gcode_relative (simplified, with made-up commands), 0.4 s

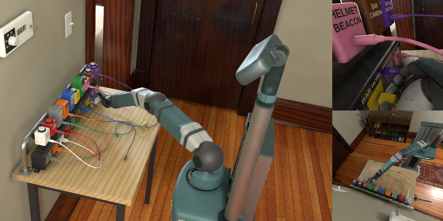R 729 -530 28, 78 5 -62, 3 -100 -4, 4, tips 15 33 106, 18 60 109, 6 45 63. Base. Camera 61 1162 1216, 13 -83 -55, -97 -22 11

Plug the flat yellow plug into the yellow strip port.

G91 G1 X3.5 Y1.1 Z-0.2 A-0.4 B0.3 C0.3 S0.0
M100 (base) -0.1 0.0 0.0
